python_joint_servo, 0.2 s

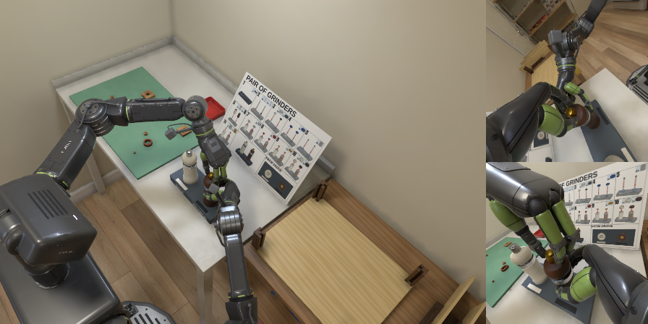R joints 53 20 -53 100 -130 54 -108, 519 93 109, -12 78 -61, 99 15 0, 41, tips 15 18 124, 24 74 125, 6 73 124, -10 43 56, -22 42 51. L joints 101 35 -90 76 125 -74 -49, 522 100 180, -1 1 -100, 0 100 1, 20, tips 20 -30 124, 23 -65 126, 6 -63 125, -10 -43 56, -22 -42 51. Torso joints 321. Base. Camera 82 -447 1113, 46 44 -78, 75 -65 7
right.servo_j([0.927, 0.349, -0.918, 1.744, -2.262, 0.942, -1.887])
right.gripper.move(0.041)
right.move_thumb(0.015, 0.018, 0.124)
right.move_index(0.024, 0.074, 0.125)
right.move_middle(0.006, 0.073, 0.124)
right.move_ring(-0.010, 0.043, 0.056)
right.move_little(-0.022, 0.042, 0.051)
left.servo_j([1.769, 0.605, -1.571, 1.335, 2.177, -1.289, -0.859])
left.gripper.move(0.020)
left.move_thumb(0.020, -0.030, 0.124)
left.move_index(0.023, -0.065, 0.126)
left.move_middle(0.006, -0.063, 0.125)
left.move_ring(-0.010, -0.043, 0.056)
left.move_little(-0.022, -0.042, 0.051)
torso.move(0.321)
base.move(0.000, 0.000, 0.000)

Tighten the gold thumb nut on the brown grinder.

right.servo_j([0.927, 0.350, -0.918, 1.740, -2.261, 0.938, -1.891])
right.gripper.move(0.026)
right.move_thumb(0.016, 0.049, 0.115)
right.move_index(0.022, 0.059, 0.122)
right.move_middle(0.006, 0.058, 0.119)
right.move_ring(-0.011, 0.042, 0.056)
right.move_little(-0.021, 0.041, 0.052)
left.servo_j([1.837, 0.683, -1.658, 1.508, 2.061, -1.091, -0.488])
left.gripper.move(0.032)
left.move_thumb(0.017, -0.023, 0.124)
left.move_index(0.024, -0.071, 0.126)
left.move_middle(0.006, -0.070, 0.125)
left.move_ring(-0.010, -0.042, 0.061)
left.move_little(-0.021, -0.039, 0.055)
